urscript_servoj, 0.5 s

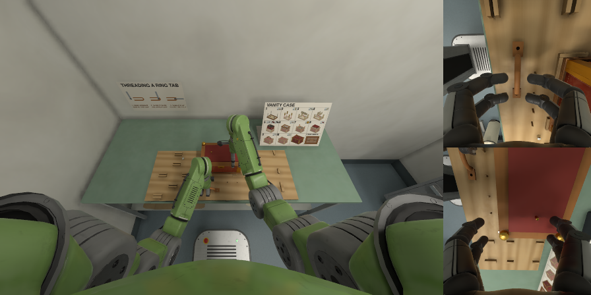R joints -17 11 26 75 121 145 134, 523 -73 175, 1 -3 -100, 100 7 1, 111, tips 19 -63 147, 18 64 147, -18 63 147, -18 -64 147. L joints -20 -9 10 100 136 126 -27, 383 86 67, 0 0 -100, 100 -5 0, 28, tips 18 22 131, 18 -21 131, -18 -22 130, -18 22 131. Torso joints 842. Base. Head 0 56. Camera 104 0 877, 56 0 -83, 0 -100 0
servoj([-0.2916, 0.1874, 0.4485, 1.3088, 2.1095, 2.5225, 2.3473]) # right
rq_move(30) # right
set_thumb([0.019, -0.063, 0.147]) # right
set_index([0.018, 0.064, 0.147]) # right
set_middle([-0.018, 0.063, 0.147]) # right
set_ring([-0.018, -0.064, 0.147]) # right
servoj([-0.3547, -0.1558, 0.1830, 1.7386, 2.3650, 2.2025, -0.4739]) # left
rq_move(199) # left
set_thumb([0.018, 0.022, 0.131]) # left
set_index([0.018, -0.021, 0.131]) # left
set_middle([-0.018, -0.022, 0.130]) # left
set_ring([-0.018, 0.022, 0.131]) # left
set_torso([0.842])
set_base([0.000, 0.000, 0.0000])
set_head([0.0008, 0.9775])

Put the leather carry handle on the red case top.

servoj([-0.1610, -0.0414, 0.5421, 1.4503, 2.0424, 2.5437, 2.1060]) # right
rq_move(94) # right
set_thumb([0.019, -0.051, 0.146]) # right
set_index([0.018, 0.041, 0.142]) # right
set_middle([-0.018, 0.041, 0.142]) # right
set_ring([-0.018, -0.043, 0.145]) # right
servoj([-0.3548, -0.1543, 0.1826, 1.7370, 2.3645, 2.2017, -0.4733]) # left
set_thumb([0.018, 0.023, 0.131]) # left
set_index([0.018, -0.022, 0.131]) # left
set_middle([-0.018, -0.022, 0.131]) # left
set_base([0.000, 0.000, 0.0001])
set_head([0.0034, 0.9776])
